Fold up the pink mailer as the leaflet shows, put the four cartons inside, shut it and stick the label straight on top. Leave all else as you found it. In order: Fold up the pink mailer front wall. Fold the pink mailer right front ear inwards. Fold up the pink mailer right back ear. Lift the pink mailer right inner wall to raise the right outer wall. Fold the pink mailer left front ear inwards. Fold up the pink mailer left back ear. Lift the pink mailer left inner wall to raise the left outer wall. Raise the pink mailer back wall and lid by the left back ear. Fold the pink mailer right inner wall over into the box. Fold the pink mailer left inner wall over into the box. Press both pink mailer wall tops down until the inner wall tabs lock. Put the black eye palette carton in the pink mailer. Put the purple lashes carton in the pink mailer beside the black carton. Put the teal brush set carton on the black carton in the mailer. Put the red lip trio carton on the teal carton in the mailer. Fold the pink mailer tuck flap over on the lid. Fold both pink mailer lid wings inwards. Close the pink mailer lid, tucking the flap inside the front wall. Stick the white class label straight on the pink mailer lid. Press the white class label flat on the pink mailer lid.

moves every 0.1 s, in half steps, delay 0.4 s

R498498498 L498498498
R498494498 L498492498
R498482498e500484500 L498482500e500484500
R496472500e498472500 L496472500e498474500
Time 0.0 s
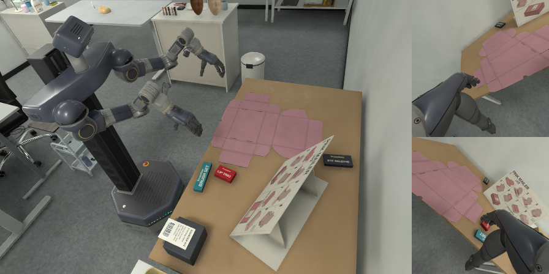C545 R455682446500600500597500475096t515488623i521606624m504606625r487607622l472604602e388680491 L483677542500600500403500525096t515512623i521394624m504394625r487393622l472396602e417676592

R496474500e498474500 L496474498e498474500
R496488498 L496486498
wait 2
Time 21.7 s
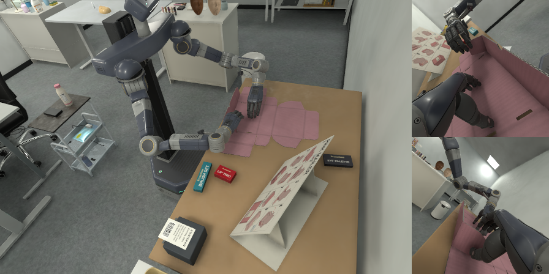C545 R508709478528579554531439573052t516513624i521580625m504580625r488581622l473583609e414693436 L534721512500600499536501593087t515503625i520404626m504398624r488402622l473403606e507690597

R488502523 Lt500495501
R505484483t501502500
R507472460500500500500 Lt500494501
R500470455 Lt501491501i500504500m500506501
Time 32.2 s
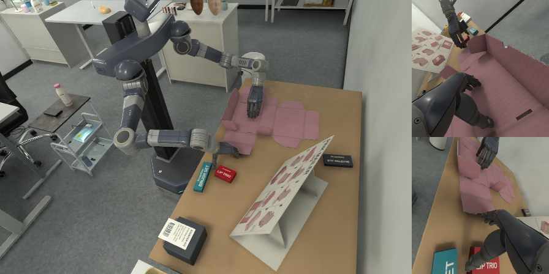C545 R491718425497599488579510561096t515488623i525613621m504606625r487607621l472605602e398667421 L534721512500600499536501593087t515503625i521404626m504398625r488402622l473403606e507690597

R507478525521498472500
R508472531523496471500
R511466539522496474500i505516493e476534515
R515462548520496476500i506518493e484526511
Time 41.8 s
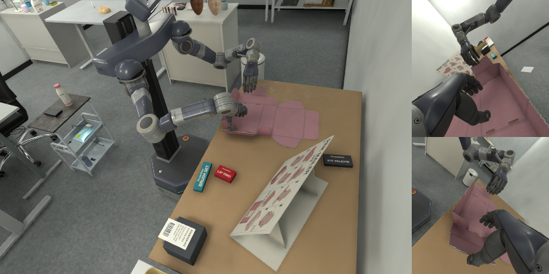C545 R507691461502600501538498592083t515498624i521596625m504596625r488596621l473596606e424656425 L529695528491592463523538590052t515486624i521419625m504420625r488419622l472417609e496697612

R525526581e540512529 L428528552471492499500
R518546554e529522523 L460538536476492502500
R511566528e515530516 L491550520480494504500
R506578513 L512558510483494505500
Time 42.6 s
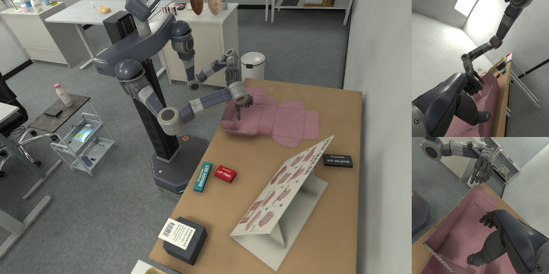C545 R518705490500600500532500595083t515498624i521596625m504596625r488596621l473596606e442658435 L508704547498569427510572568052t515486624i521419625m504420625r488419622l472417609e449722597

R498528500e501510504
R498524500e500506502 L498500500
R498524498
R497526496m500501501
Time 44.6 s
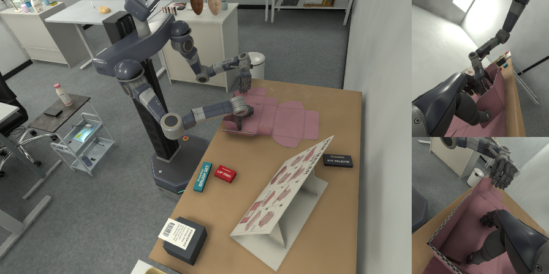C545 R519721491502600501532498595084t515497625i521598625m505595626r488598621l472598605e442669438 L524709538493574433514567573053t516487624i521419625m504420625r488419622l472417609e465717610

Rt498496500m498513500 L455518455e481512487
Rm498514500 L456516471
Rm498512500 L485498497
Rt499497499 L520476519
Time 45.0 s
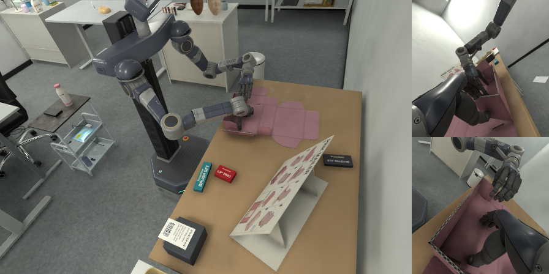C545 R519721491502600501532498595085t515497624i521598625m505596625r488598621l472598605e441669438 L522710523490583446523555580053t514487624i521419625m504420625r488419622l472417609e479711610

L531468535t501499499
Rm499508500 L522470543
Rm498507500 L513472548t502500500
Rt499498500 L507474550
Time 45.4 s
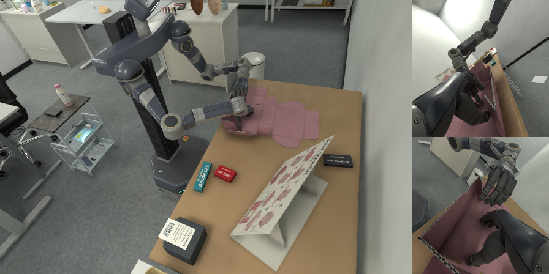C545 R519721491502600501532498595089t514495624i521598625m504601625r488598621l472598605e441669438 L516711519490584446524554580052t514487624i521419625m504420625r488419622l472417609e475714608

Rm499506500 L513476547502500500500
L525476538504498499500
Rt500499500m499505501 L553476523508494499500e543464523
L571474509508492499500
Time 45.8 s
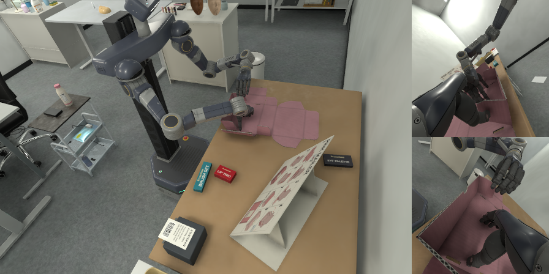C545 R519721491502600501532498595090t515495624i521598625m504601625r488598621l472598605e441669438 L520704529490583446524555580052t515486624i521419625m504420625r488419622l472417609e478711612

Rm499505501 L549482503506494499500
Rt499500500m499504501
Rt499501500 L500500500
hold
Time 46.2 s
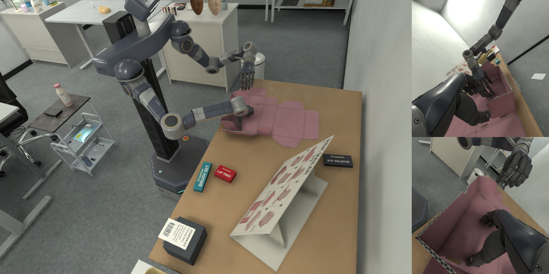C545 R519721491502600501532498595090t515494624i521598625m504600625r488598621l472598605e442669438 L529699536493586449522551583052t515486624i521419625m504420625r488419622l472417609e483706616

Rt500496500i500505500m499509501r500505500l500504498 L505504503502500500500t500505500i500496500m500496500r500496500l500495500
Rt500495499m499510501r500506500 L522514520513496496500t500513500i500488500m500487500r500488500l500489498
L541524537527490491500t500520500i500480500m500480500r500481500l500484495
Rt500494498m499511500 L549528546533488490500t500518499i500483500m500480500r500482500l500486494
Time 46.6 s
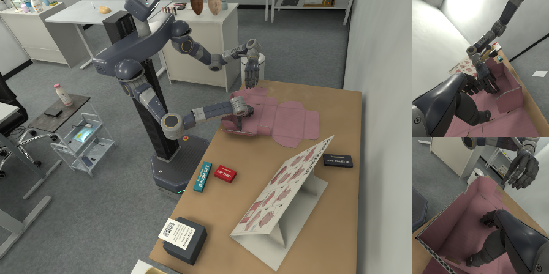C545 R519721491502600501532498595090t515494624i521598625m504600625r488598621l472598605e442669438 L533697536494587450520550584052t515486624i521419625m504420625r488419622l472417609e488702617

R496524499t500493498 L551530546535488492500t500513498i500490499m500487500l500490495
R496510501t500493498m499512500 L555528543533488492500i500495499r500493500l500495497e526460520
R499494504t500493498 L558526538533486494500m500498500
R501486518494500503500t500497499 L559524534531484494500
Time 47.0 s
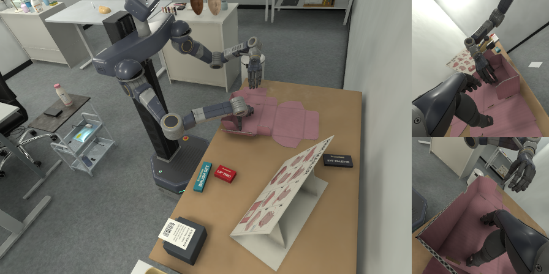C545 R519721491502600502532498595093t515494624i521603625m504600625r487604621l472602604e441669438 L539701543500593462518537591085t515503625i521402626m504403625r488403622l472403606e490700619

R505484530494500503500t500502501m500499500 L556524528531484494500
R505492530494500501500m501493500 L550530519529486491500
R505504526496500501500m501492500 L544536508526492485500
R503512514498500500500 L530538499518496487500
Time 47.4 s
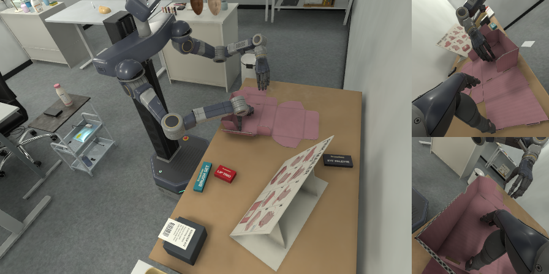C545 R519720491500600500532499595096t515488622i521603625m503612626r487604621l472602603e442668438 L553708553507599488510512599096t515512623i521396625m504394625r488393622l473398604e495691622

R499518506 L515536493510500490500
R498522500m500499500 L504530491
R495528497 L499522494
R495528497 L498514498
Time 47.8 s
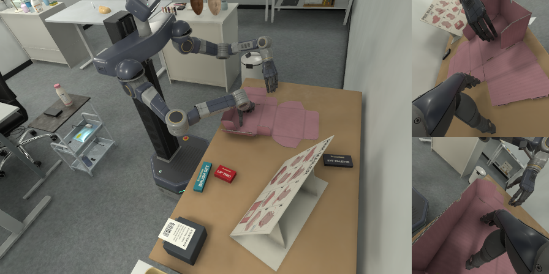C545 R521720497499600497532503595096t515490624i521603625m504605626r487604621l472602603e446666441 L564715557514599509501491600096t515512623i521396625m504394625r488393622l473398604e501686621

R497526496
Rm499501502e509492504 Li500498499m501498500
Rt500501500
Rm499501503 Li500497499
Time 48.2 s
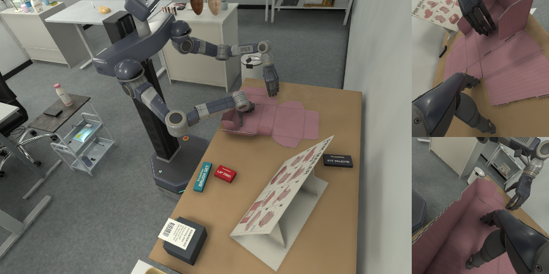C545 R521721498501600499532500595096t515490624i521603625m504603624r487604621l472602603e446668442 L565720556518598511501489599096t515512623i521396625m503395625r488393622l473398604e501687619

Lm502497500
hold
Rm498501503 Li500497499m502497501
Rm498502503
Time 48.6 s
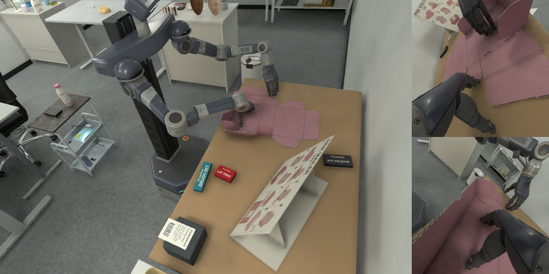C545 R521721498502600500532499595096t515490623i521603625m505603624r487604621l472602603e446668441 L565720556518598510501490599096t515512623i521397625m503395625r488393622l473398603e500688619

hold
Rt500501500 Lm501497500
hold
Rt500501500 Li501499500m501496500
hold
Rt501503500m497502502
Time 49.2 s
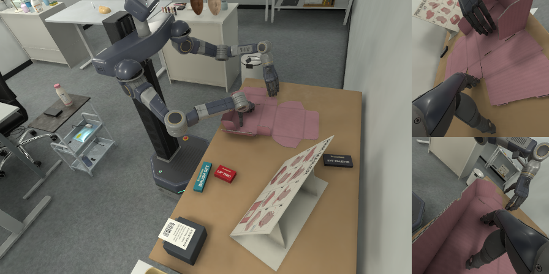C545 R521721498502600501532498595096t515491623i521603625m505603625r487604621l472602603e445668441 L565720556518598510501490599096t515512623i521393624m504395625r488393622l473397603e500688619

Rt501504501 Li501500500
Rm497503502 Li500501500
Lm501495500
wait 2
Rt500501500
L500510498
hold
Rm497503501 Lm501494499
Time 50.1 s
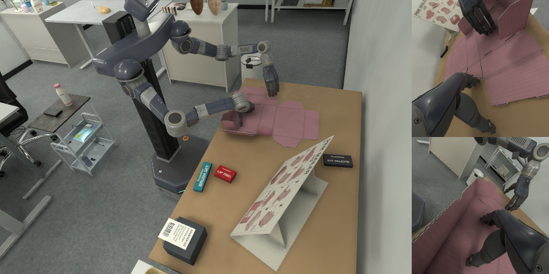C545 R521721498502600501532498595094t516494624i521603625m504603626r487604621l472602603e445668441 L566720556518598510501490599096t515512623i521394624m504395626r488393622l472397603e500688619

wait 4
Lm501494500
Rm497504501
L498508498
L494506489e506494499
L490504479e508492497
L492502481i500499500
L493502485502500502500i501495499m501496499
L492494489498500502500i501493498
L492482489494502501500i502491497
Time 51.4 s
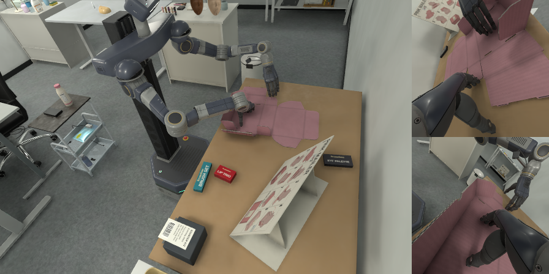C545 R521721498502600501532499595094t516494624i521603625m504603625r487604621l472602603e445668441 L565720555518598510500489599096t515512623i521396624m504392625r488393622l472397603e501688619

Rm496505502 L491470485490504502500i502489496
Rt499501500 L490464477487502504500i502487495
L485460464483502507500i503484494m501493498
L481460451481504509500i503482493
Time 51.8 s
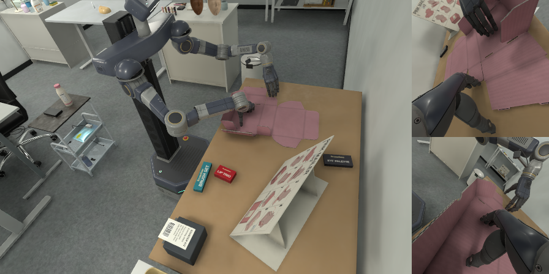C545 R521721498502600501532498595094t516494624i521603625m504603625r487604621l472602603e445668441 L565719554518598511499489599096t515512623i520401626m504394626r488393622l472397603e501687619

Rt500497500m496507501 L476470437486504511500i504480492m501493498
Rt500496500 L475484429494504511500i505479492
Rm497508501 L477506427506504509500i505482492
L480518433513502506500m501502501e526484467
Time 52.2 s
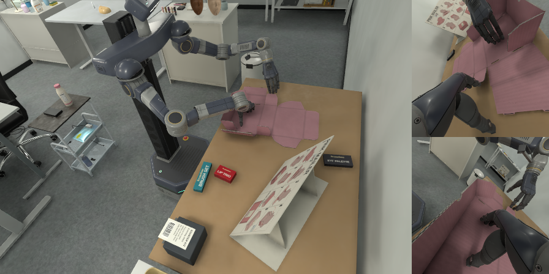C545 R521721498502600501531499595093t515495624i521603625m504601626r487604621l472602603e445668441 L564712551516599502498498600096t515512623i519404627m504395626r488393622l472397603e501686619

Rm498507501 L483530440519500503500i499504502m500508503
L485540450521500502500i498507503m499511503
Rt500499500m497505500 L489554461519500503500i498508503m498514504
L493556475514500501500m498516504
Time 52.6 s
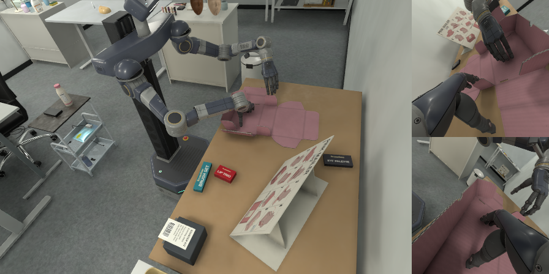C545 R521721498502600501532498595096t515491624i521603625m503603625r487604621l472602603e445668441 L559705537510599494500506600096t515512623i523385620m505383622r488393622l472397603e505686613

R498526502489500506500 L501516504504500499500i498507503m500504501
L510470533494500499500i499504502m500499500
Rt499499500 L516460552488500500500i500502501
R498526500 L519472560488500500500e487498539
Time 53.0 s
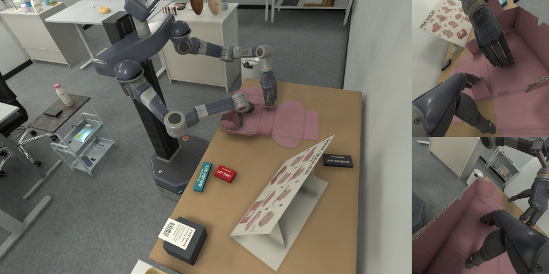C545 R521721497502600501532498595096t515491624i521603625m504604626r487604621l472602603e445668441 L555713525509599506501494600096t515512623i522388622m504391624r488393622l472397603e509684605

Rm497506501 L518488566490500502500i500499500e483502540
L515492569492500501500e480504536
L506486576498502500500
L495478584506504499500
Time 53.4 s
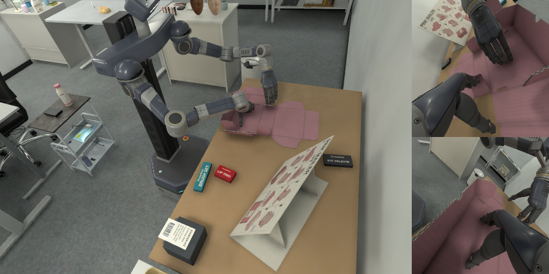C545 R521721498502600501531499595096t515490624i521603625m504603625r487604621l472602603e445668441 L557711531509600504501496600096t515512623i521395625m504394626r488393622l472397603e508685608

Rt499501500 L488484592508504501500
L485498598509502502500
L477512598509492502500e456510551
Rt500501500m497506502 L466520594510482500500e440520552
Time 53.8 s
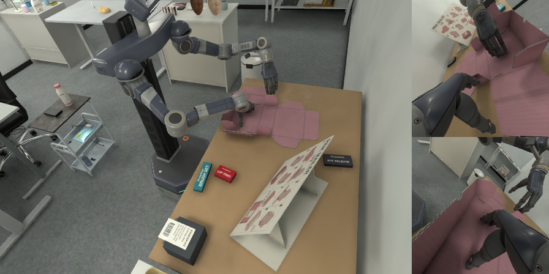C545 R521721498502600501531499595096t515490624i521603625m504603625r487604621l472602603e445668441 L559708546509600498501502600096t515512623i521396625m504394625r488393622l472397603e503685617

L459530587509480496500e429532545
L457540575509482494500
L464546549508488490500
L474546527508496488500
